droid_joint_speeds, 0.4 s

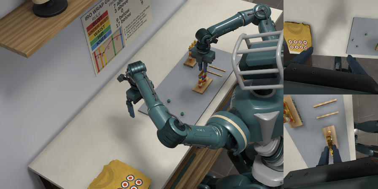R joints 121 35 -108 107 -66 84 -32, 418 -124 940, 0 0 -100, -99 -15 0, 13. L joints -15 130 34 96 131 -98 26, 390 342 1087, 0 0 -100, 0 -100 0, 110. Torso joints 265. Base. Camera -439 1055 2289, 52 -46 -72, -73 -68 -10

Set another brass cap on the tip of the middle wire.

[-0.01, 0.00, -0.01, 0.01, -0.02, -0.01, 0.01, 1.00, 0.00, 0.00, 0.00, 0.00, 0.00, 0.00, 0.00, 0.00, 0.000, 0.000, 0.000, 0.000]
